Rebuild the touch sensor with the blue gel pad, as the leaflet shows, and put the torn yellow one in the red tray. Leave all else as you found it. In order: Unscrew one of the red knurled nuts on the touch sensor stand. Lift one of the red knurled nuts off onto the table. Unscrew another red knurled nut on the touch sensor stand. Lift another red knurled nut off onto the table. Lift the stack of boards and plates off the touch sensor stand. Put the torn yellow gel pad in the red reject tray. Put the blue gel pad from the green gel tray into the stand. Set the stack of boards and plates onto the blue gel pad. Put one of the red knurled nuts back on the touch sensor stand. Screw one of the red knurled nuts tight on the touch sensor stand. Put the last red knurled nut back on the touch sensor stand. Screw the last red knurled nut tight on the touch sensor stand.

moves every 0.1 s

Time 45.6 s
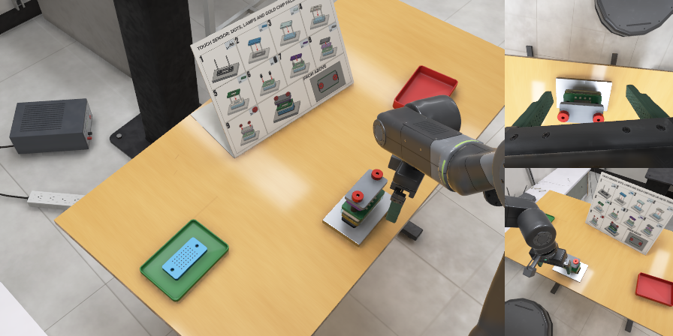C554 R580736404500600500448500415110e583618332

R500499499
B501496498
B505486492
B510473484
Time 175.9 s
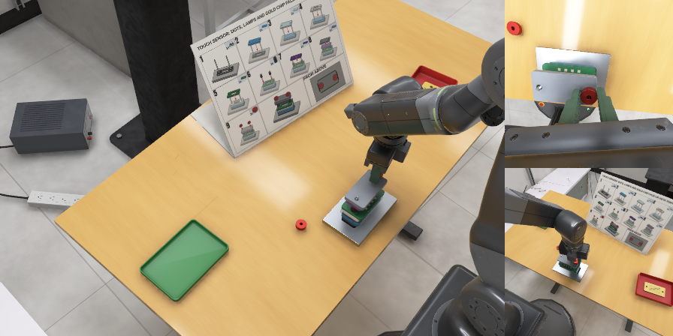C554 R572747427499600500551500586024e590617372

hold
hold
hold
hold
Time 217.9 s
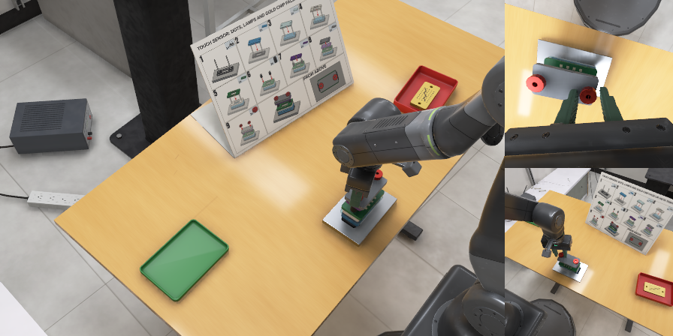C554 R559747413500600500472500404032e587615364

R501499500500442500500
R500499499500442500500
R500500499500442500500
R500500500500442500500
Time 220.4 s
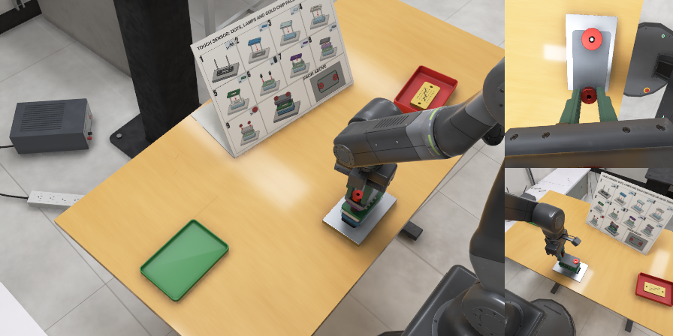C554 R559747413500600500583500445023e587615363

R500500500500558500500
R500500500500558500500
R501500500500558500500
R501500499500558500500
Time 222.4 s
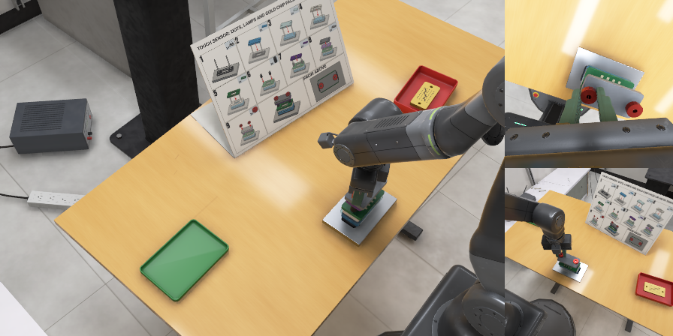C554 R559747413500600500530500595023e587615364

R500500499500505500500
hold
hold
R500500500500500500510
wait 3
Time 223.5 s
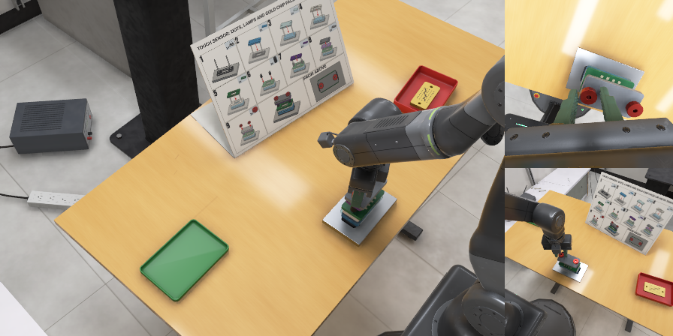C554 R559748413500600500523500597033e587615364

R500499499500447500500
R500499500500442500500
R500500500500442500500
R501500499499442500500
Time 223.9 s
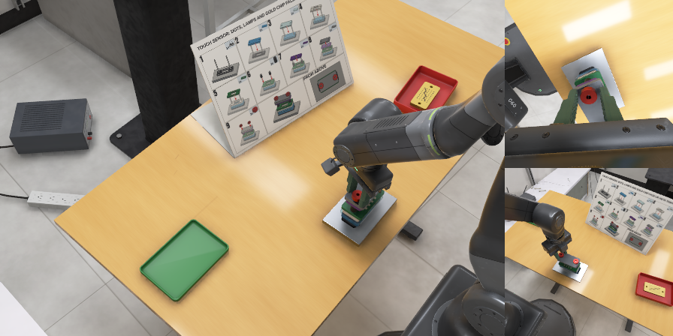C554 R559747413500600500442500582033e587615364

R501500499499442500500
R500499500500442500500
R500499500500442500500
R500500499500442500500
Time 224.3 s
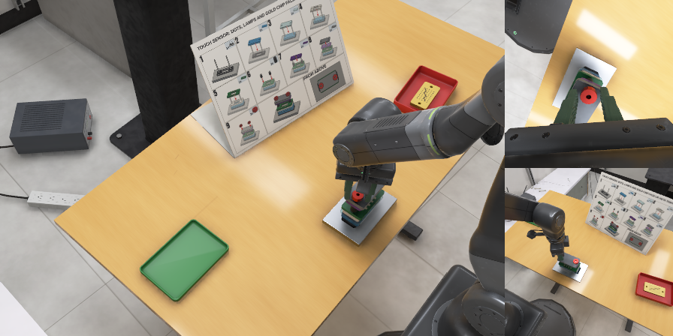C554 R559747413500600500400500506033e587615364

R501500499500442500500
R501500500500442500500
R500500500500442500500
R500499500500442500500
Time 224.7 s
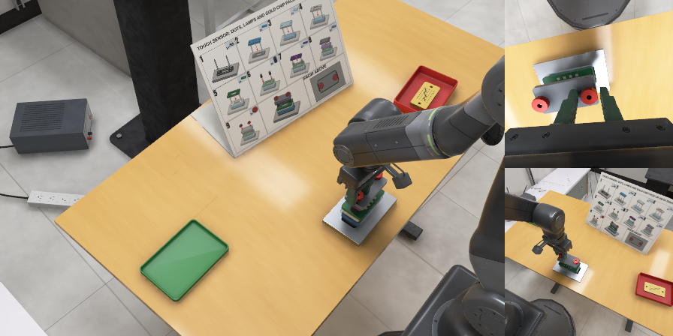C554 R559748413500600500433500426033e587615364

R500499499500442500500
R501500499500442500500
R501500500500442500500
R500500500500442500500
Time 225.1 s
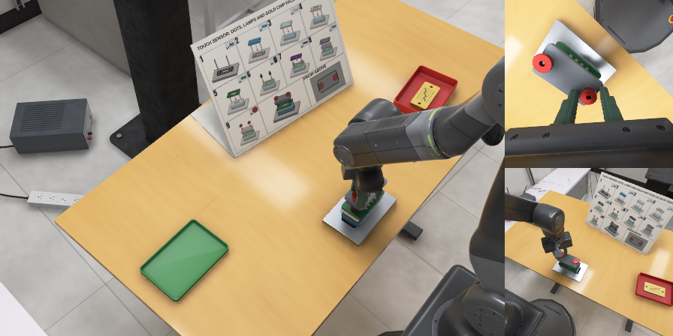C554 R560747413500600500516500401033e587615364

R500499500500442500500
R500499499500442500500
R500500499500442500500
R500500500500442500500
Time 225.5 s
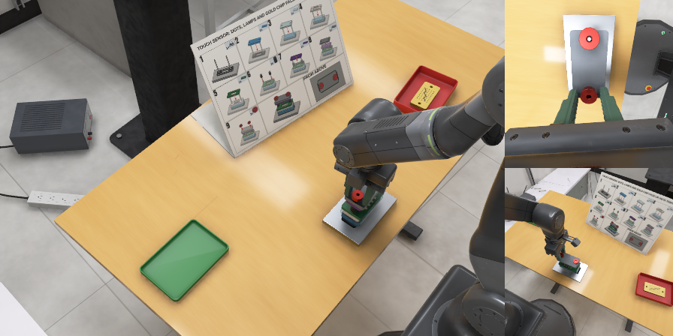C554 R559747412500600500581500442033e587615364

R501500500500442500500
R501500500500442500500
R500499499500455500500
R500499499500479500500
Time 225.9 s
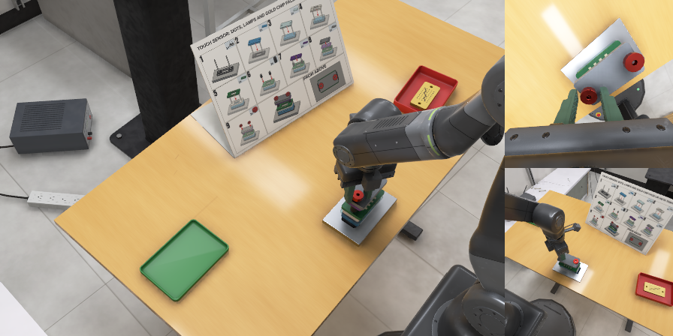C554 R559747413500600500595500530033e587615364

hold
hold
R500500500500500500488
hold
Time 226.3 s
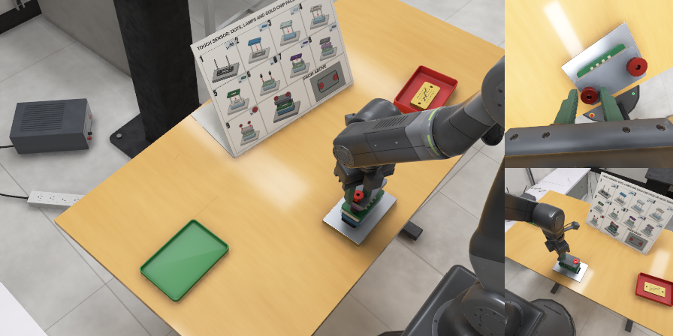C554 R559747413500600500594500535031e587615364

hold
hold
R500499500500504501500
R500499500500525501496
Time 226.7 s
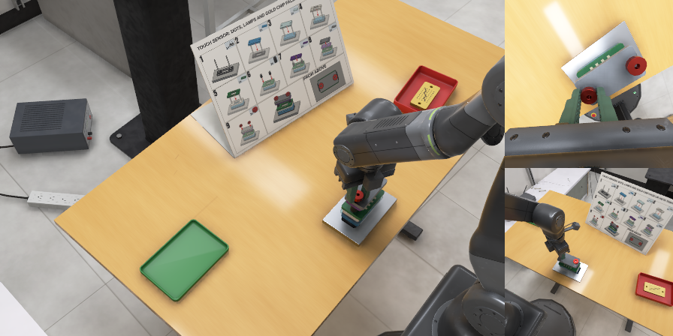C554 R559747413500600500596500527023e587615364

R500500500500547500500
R500500500500556500500
R500500500500558500500
R500500500500558500500
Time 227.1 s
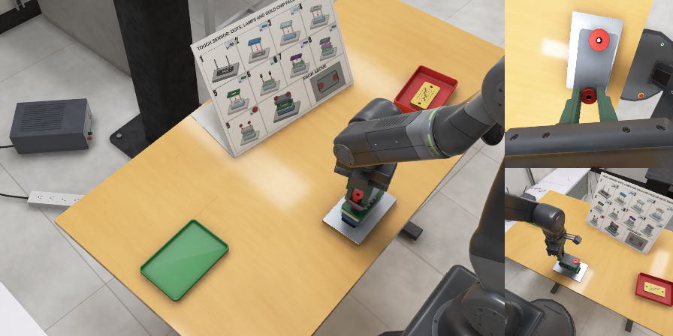C554 R559748413500600500583500445023e587615364

R501500500500558500500
R501500500500558500500
R500500500500558499500
R500500500500558499500
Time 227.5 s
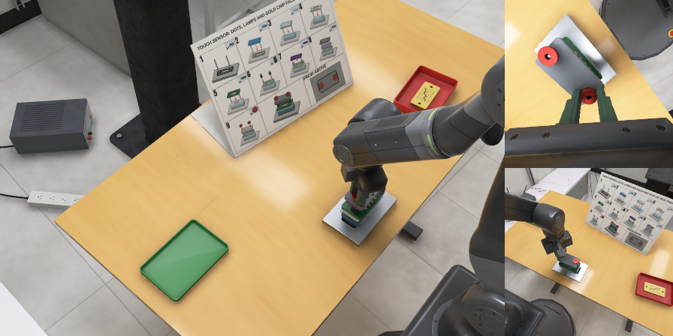C554 R559748413500600500509500400023e587615364

R500500500500558500500
R500500500500559500500
R500500500500559500500
R500500500500558500500
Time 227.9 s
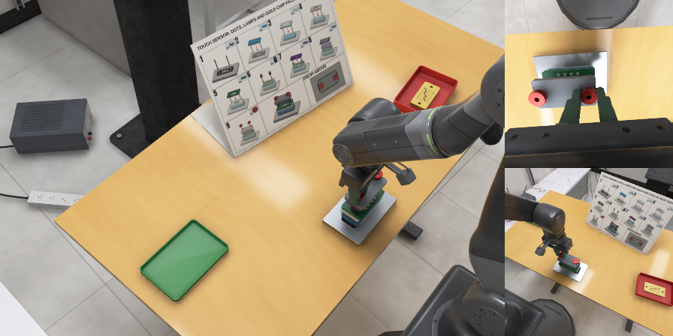C554 R559748413500600499428500431023e587615364

R500500500500558500500
R500500500500558500500
R500500500500558500500
R500500500500558500500
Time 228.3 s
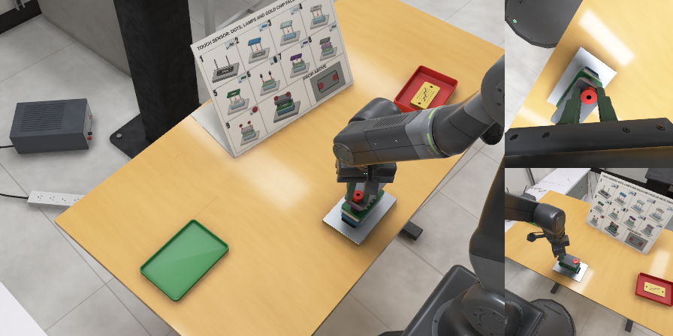C554 R559748413500600499401500513023e587615364

R500500500500558500500
R500500500500558499500
R500500500500558499500
R500500500500558500500
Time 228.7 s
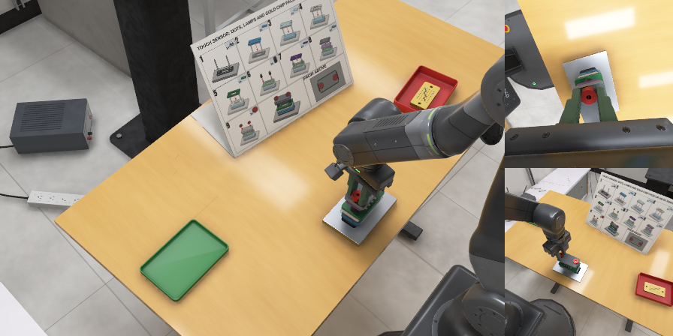C554 R559748413500600500448500586023e587615364

R500500500500558500500
R500500500500558500500
R500500500500554500500
R500500500500534500500
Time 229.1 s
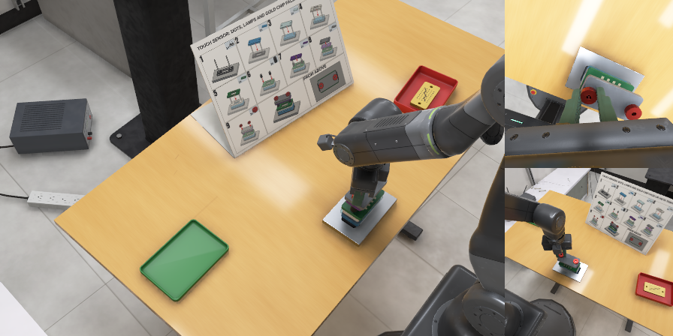C554 R559748413499600500527501596023e587615364

hold
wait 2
R500500500500500500510
hold
hold
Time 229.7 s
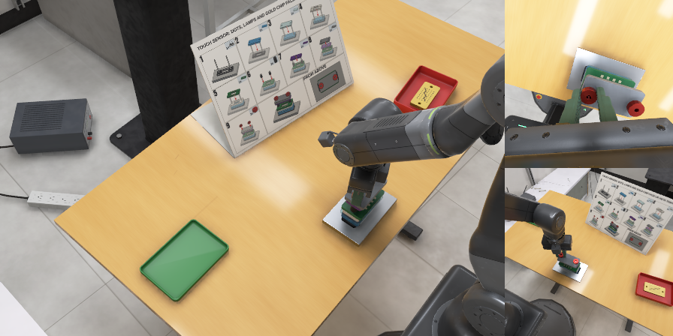C554 R559748413499600500531501595031e587615364

hold
hold
hold
R501499499500487500500
R501499499500463500500
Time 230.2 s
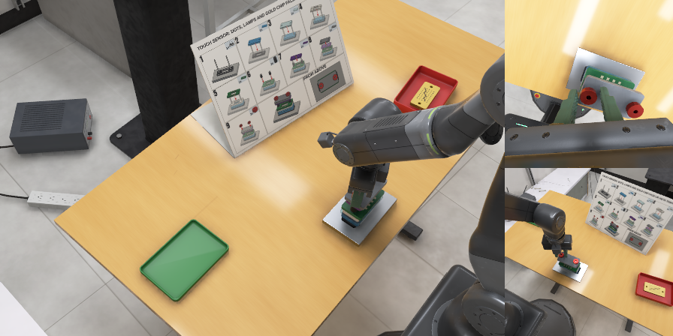C554 R559748413500600500523501597033e587615364

R501500500500447500500
R500500500500442500500
R500500499500442501500
R500500499500442501500
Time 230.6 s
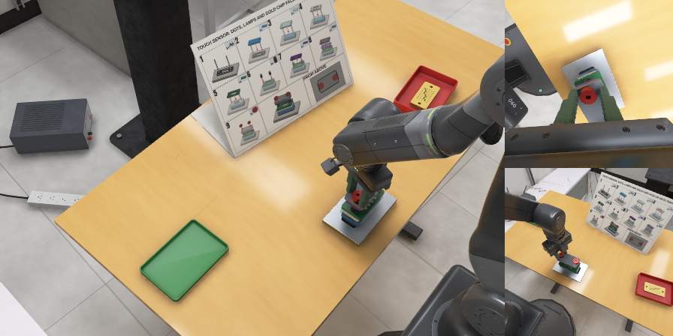C554 R559748413500600500442500582033e587615364

R501499500500442500500
R500499500500442500500
R500500499500442500500
R501500499500442500500
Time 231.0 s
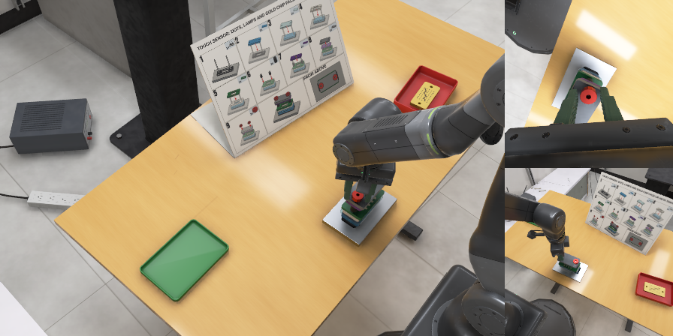C554 R559748413500600500400500506033e587615364

R501500500500442500500
R500500500500442500500
R500499500500442500500
R500499499500442500500
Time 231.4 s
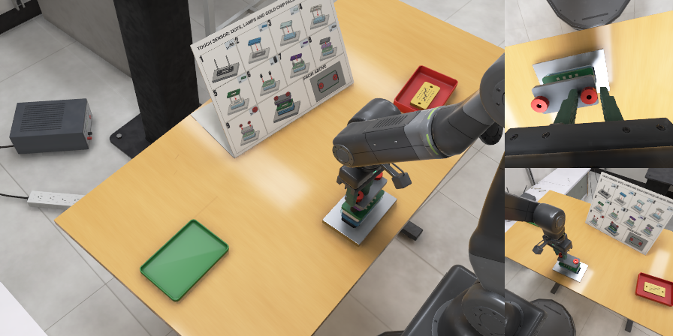C554 R559748413500600500425500433033e586615364

R501500499500442500500
R501500500500442500500
R500500500500442500500
R500499500500442500500
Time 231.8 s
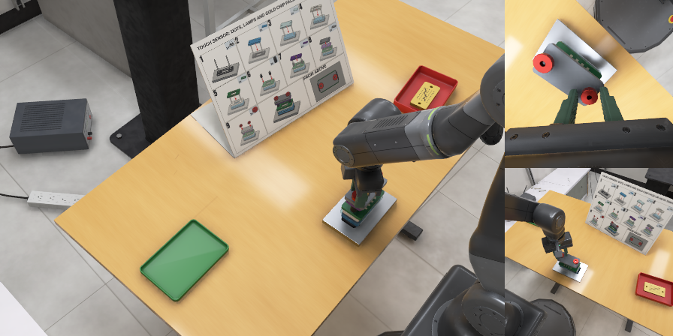C554 R559748413500600500516500401033e586615364

R500499499500442500500
R500500499500442501500
R501500500500442501500
R501499500500442500500
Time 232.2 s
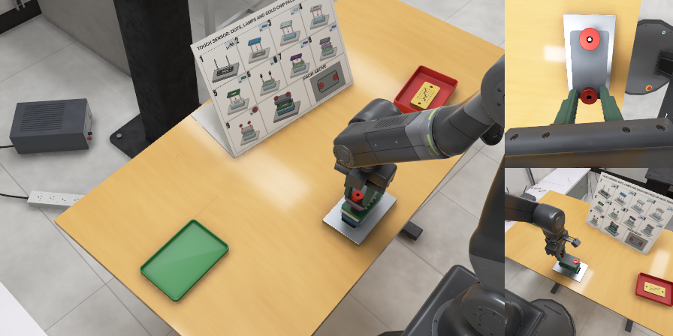C554 R559748413500600500581500442033e587615364

R500499499500442500500
R500500499500442500500
R500500500500455500500
R500500500500479500500
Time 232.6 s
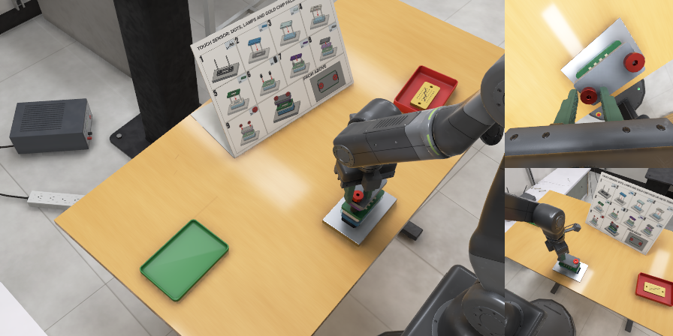C554 R559748413500600500595500530033e586615364

hold
hold
R501499499500500500488
hold
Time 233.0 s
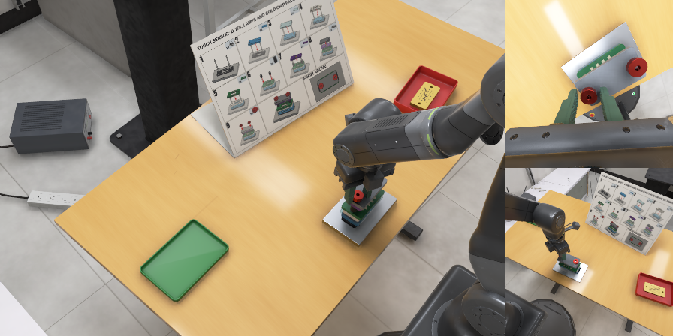C554 R559748413500600500594500535033e587615364

R500500500
R500500500
hold
hold
R500500500500504500496
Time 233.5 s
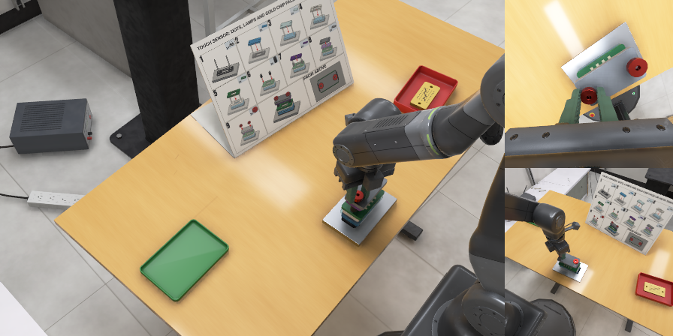C554 R559748413500600500594500534023e587615364

R501500500500525500500
R501500500500547500500
R500500500500556500500
R500500500500558500500
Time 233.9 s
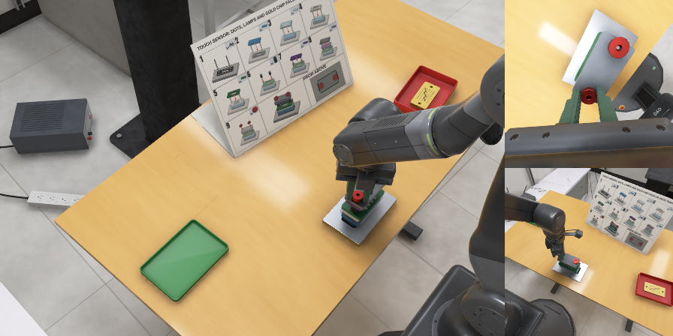C554 R559748413500600500597500476023e587615364

R500500500500558500500
R500500500500558500500
R501500499500558499500
R501500499500558499500
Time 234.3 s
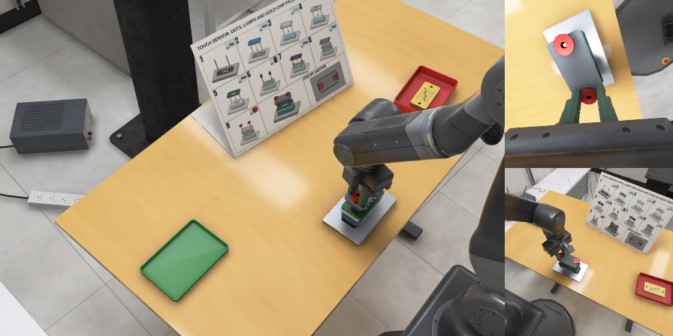C554 R559748413500600500542500409023e587615364

R500500500500558500500
R500500500500558500500
R500500500500558500500
R500500500500559500500
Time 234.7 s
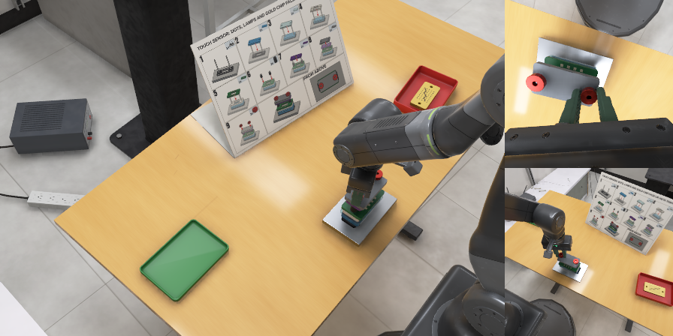C554 R559748413500600500455500411023e587615364

R500500500500559500500
R500500500500558500500
R500500500500558500500
R501500500500558500500
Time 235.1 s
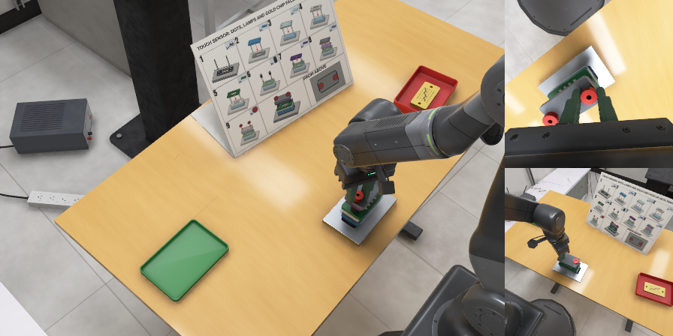C554 R559748413500600500402500480023e587615364

R501500500500558500500
R501500500500558500500
R501500500500558500500
R501500500500558500500
